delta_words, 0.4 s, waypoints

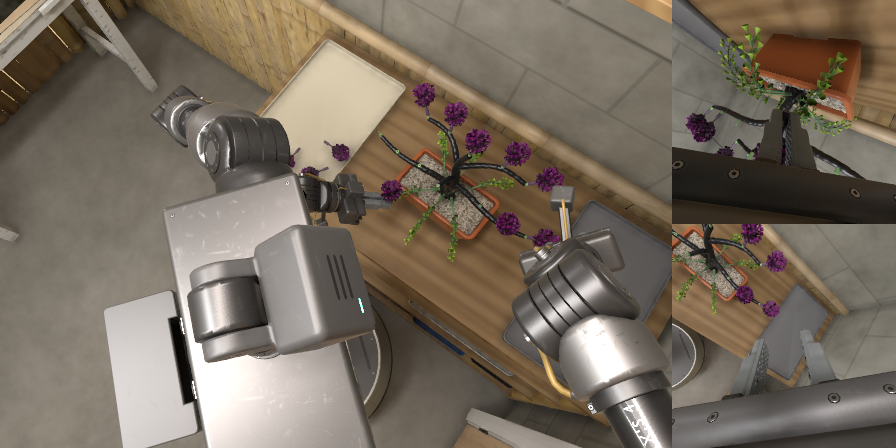R 309 690 166, 38 84 40, 86 -48 18, 36. L 73 1072 368, 89 45 7, -20 25 95, 6. Base. Camera 1983, -4 96 28, 100 4 0

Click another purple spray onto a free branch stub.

R right 0 tipaway 0 L right 88 up 37 near 48 tipaway 13 ccw 5 tipright 14 close 6 B500500500
